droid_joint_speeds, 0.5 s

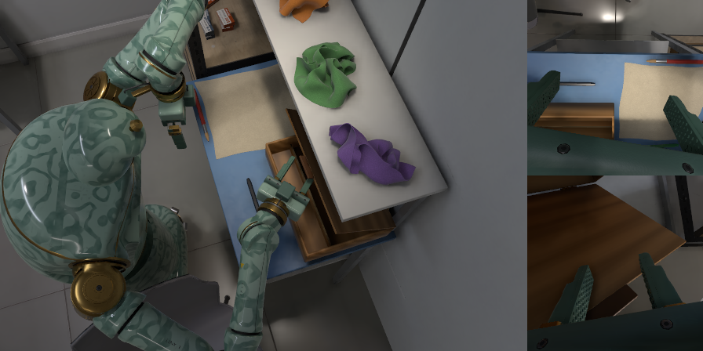R joints 90 39 -65 121 -150 39 -145, 600 11 202, 57 81 -14, -81 58 8, 50. L joints 145 30 -66 117 -94 138 -130, 331 109 299, 0 0 -100, 0 100 0, 110. Torso joints 130. Base. Camera 472 -403 1144, 4 39 -92, 100 -9 0

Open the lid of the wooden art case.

[0.05, -0.21, 0.05, -0.41, 0.15, -0.17, 0.03, 0.55, 0.00, 0.00, 0.00, 0.00, 0.00, 0.00, 0.00, 0.00, 0.000, 0.000, 0.000, 0.000]
